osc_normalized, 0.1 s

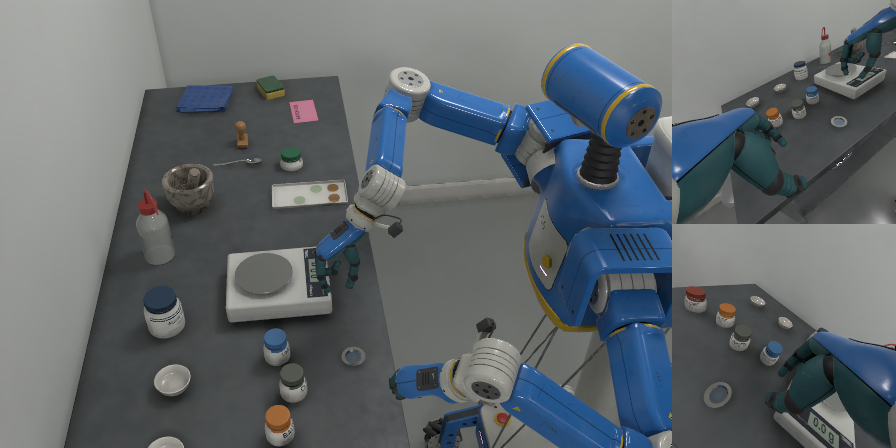R 574 65 143, -1 21 -98, 99 17 2, 17, tips 15 23 125, 16 67 125, 6 43 74. L 454 355 163, -10 -39 -92, -99 13 5, 34, tips 15 -12 125, 16 -80 125, 6 -44 73. Base. Camera 616 1101 1176, -3 -77 -64, -100 7 -3

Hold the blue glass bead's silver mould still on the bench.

[-0.005, 0.029, -0.022, 0.045, 0.008, 0.034, 0.79, 0.000, -0.015, -0.006, 0.000, -0.022, -0.006, -0.001, 0.002, -0.009, 0.049, -0.103, -0.058, -0.086, 0.012, -0.017, 0.15, 0.000, 0.000, 0.000, 0.000, 0.000, 0.000, 0.000, 0.000, 0.000, 0.000, 0.000, 0.000]
